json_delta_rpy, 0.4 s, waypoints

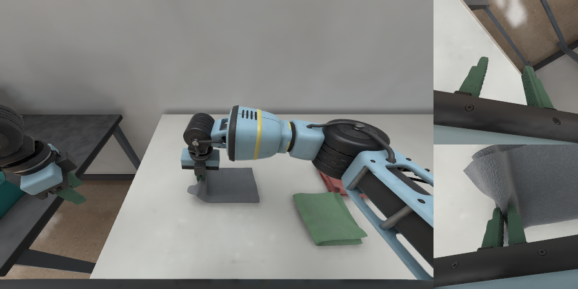R 474 55 869, -1 7 -100, 1 -100 -7, 8. L 374 363 960, 1 0 -100, 76 64 0, 50. Base. Head 0 46. Camera 192 0 1319, 70 0 -72, 0 -100 0

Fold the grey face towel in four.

{"right": {"position": {"x": 0.1, "y": -20.5, "z": 17.0}, "rotation": {"roll": 4.1, "pitch": -0.1, "yaw": 0.3}, "grip": 0.03}, "left": {"position": {"x": -0.1, "y": 0.1, "z": -0.1}}, "base": {"forward": -0.1, "left": -0.1, "turn_left": 0.0}, "head": {"pan": 0.0, "tilt": 0.1}}
